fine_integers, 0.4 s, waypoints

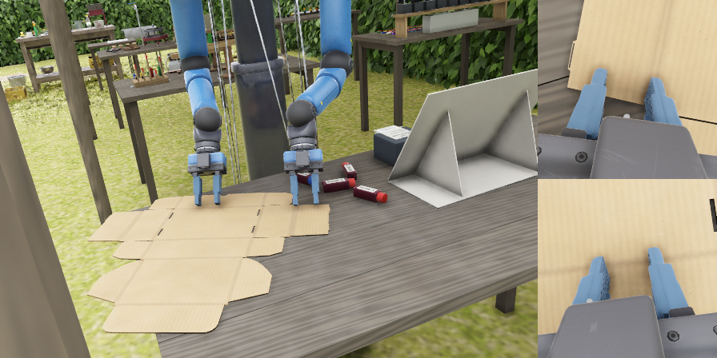R 357 -256 21, 59 -18 -79, -30 -96 0, 40. L 464 -21 21, 52 -17 -84, -30 -95 0, 40. Base. Camera 1499 -284 536, -91 16 -39, 21 97 -11
35700,-25636,2092,28531,-4321,9772,4016,46434,-2125,2058,28955,-4476,8640,3973,0,0,0

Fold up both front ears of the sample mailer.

35209,-25889,7206,28594,-4524,9341,4053,46131,-2250,7179,29077,-4560,8369,4053,-25,-45,-11
